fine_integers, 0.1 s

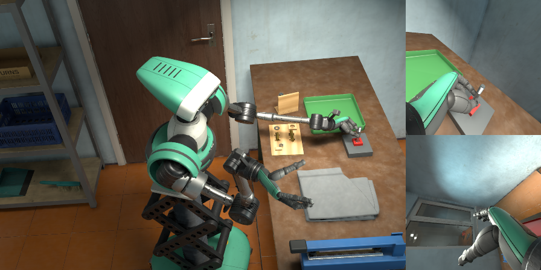R 515 -365 565, 96 23 17, 28 -88 -39, 96, tips 15 -12 123, 21 106 124, 4 106 125, -13 107 122, -28 104 102. L 691 405 86, 79 -19 -59, -23 -97 0, 0, tips 15 -38 124, 16 -59 125, 6 -45 63, -10 -43 56, -22 -42 51. Base. Camera 565 -1276 1574, -26 70 -67, 96 26 -10
51479,-36472,56470,-17529,1493,-19830,9600,1494,-1208,12305,2111,10567,12423,395,10634,12532,-1255,10670,12162,-2814,10437,10222,69142,40510,8621,26914,-3228,13712,0,1534,-3820,12418,1597,-5912,12469,640,-4511,6253,-1023,-4297,5588,-2206,-4166,5062,0,0,0

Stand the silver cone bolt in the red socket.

51461,-36489,56475,-17526,1494,-19831,9600,1492,-1201,12307,2112,10562,12425,393,10631,12533,-1256,10666,12164,-2815,10434,10224,69163,40517,8177,26943,-3264,13723,0,1639,-4756,12115,1764,-4875,12100,635,-4513,6246,-1058,-4244,5565,-2171,-4165,5053,2,-13,-2
